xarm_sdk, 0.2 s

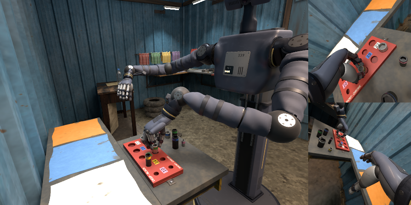R 527 -407 952, 20 28 -94, 53 77 34, 96, tips 15 -12 123, 21 106 124, 4 106 125, -13 107 122, -28 104 102. L 576 -9 852, 0 0 -100, -94 34 0, 16, tips 15 -30 124, 24 -61 125, 6 -61 125, -10 -42 56, -22 -41 52. Base. Camera 850 501 1207, -46 -84 -29, -87 50 -5
right.set_servo_cartesian([527.4, -407.0, 952.3, 160.0, 0.2, 145.2])
right.set_gripper_position(850)
right.move_thumb(15.0, -12.1, 123.1)
right.move_index(21.1, 105.7, 124.2)
right.move_middle(4.0, 106.4, 125.3)
right.move_ring(-12.5, 106.7, 121.6)
right.move_little(-28.2, 104.4, 102.2)
left.set_servo_cartesian([576.5, -8.6, 852.2, 179.8, 0.0, -110.0])
left.set_gripper_position(142)
left.move_thumb(15.0, -30.0, 124.1)
left.move_index(23.8, -60.9, 125.4)
left.move_middle(5.6, -61.2, 125.1)
left.move_ring(-10.3, -41.9, 56.1)
left.move_little(-21.7, -41.1, 51.6)
base.move(0.0, 0.0, 0.0)

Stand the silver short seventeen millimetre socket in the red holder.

right.set_servo_cartesian([527.3, -406.9, 952.4, 160.0, 0.2, 145.2])
right.move_thumb(14.9, -12.0, 123.1)
right.move_index(21.1, 105.6, 124.3)
right.move_ring(-12.6, 106.7, 121.6)
right.move_little(-28.2, 104.3, 102.2)
left.set_servo_cartesian([576.0, -8.1, 848.0, 179.8, 0.0, -110.0])
left.set_gripper_position(10)
left.move_thumb(16.9, -47.0, 119.0)
left.move_index(22.0, -52.2, 122.4)
left.move_middle(6.3, -54.9, 122.8)
left.move_ring(-10.5, -42.1, 55.7)
left.move_little(-21.2, -41.1, 51.6)
